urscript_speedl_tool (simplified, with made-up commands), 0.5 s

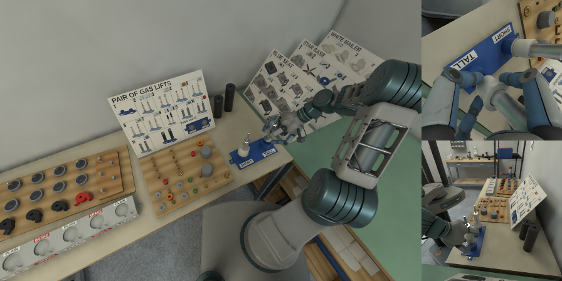R 270 686 476, -54 84 3, -56 -39 73, 44, tips 0 -32 157, 31 0 158, 0 31 157, -32 0 157. Base. Head 1 57. Camera 789, 0 84 55, 100 0 0

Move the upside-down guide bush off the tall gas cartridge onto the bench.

speedl(in_tool([0.023, 0.023, -0.051, 0.00, 0.00, 0.00]), a=5)
rq_move(208)
set_thumb([0.000, 0.000, 0.000])
set_index([0.002, -0.002, 0.002])
set_middle([0.000, 0.000, 0.000])
set_ring([0.002, -0.002, 0.000])
set_base([0.000, 0.000, 0.000])
set_head([0.00, 0.00])
